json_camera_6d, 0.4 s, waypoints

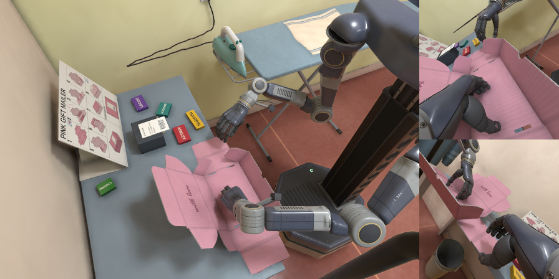R 77 -12 1124, -34 78 52, -53 30 -79, 48, tips 15 16 124, 21 78 125, 4 79 125, -12 79 122, -27 81 109. L 106 233 981, 14 51 85, 46 72 -52, 78, tips 11 -1 124, 21 -94 126, 3 -94 124, -12 -95 122, -27 -94 107. Base. Camera 954, -3 -58 -81
{"right": {"position": [0.077, -0.012, 1.124], "rotation": [0.781, 0.542, -0.311, -0.526, 0.303, -0.794], "gripper": 0.048, "thumb": [0.015, 0.016, 0.124], "index": [0.021, 0.078, 0.125], "middle": [0.004, 0.079, 0.125], "ring": [-0.012, 0.079, 0.122], "little": [-0.027, 0.081, 0.109]}, "left": {"position": [0.106, 0.233, 0.981], "rotation": [0.877, -0.462, 0.133, 0.459, 0.724, -0.515], "gripper": 0.078, "thumb": [0.011, -0.001, 0.124], "index": [0.021, -0.094, 0.126], "middle": [0.003, -0.094, 0.124], "ring": [-0.012, -0.095, 0.122], "little": [-0.027, -0.094, 0.107]}, "base": [0.000, 0.000, 0.000]}

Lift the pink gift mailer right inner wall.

{"right": {"position": [0.051, 0.020, 1.154], "rotation": [0.781, 0.542, -0.311, -0.527, 0.304, -0.794], "gripper": 0.048, "thumb": [0.015, 0.015, 0.124], "index": [0.021, 0.079, 0.125], "middle": [0.004, 0.079, 0.125], "ring": [-0.012, 0.079, 0.122], "little": [-0.027, 0.081, 0.109]}, "left": {"position": [0.112, 0.240, 0.991], "rotation": [0.874, -0.473, 0.113, 0.457, 0.718, -0.525], "gripper": 0.079, "thumb": [0.015, 0.000, 0.124], "index": [0.021, -0.094, 0.126], "middle": [0.004, -0.094, 0.125], "ring": [-0.012, -0.095, 0.122], "little": [-0.027, -0.095, 0.107]}, "base": [0.000, 0.000, 0.000]}
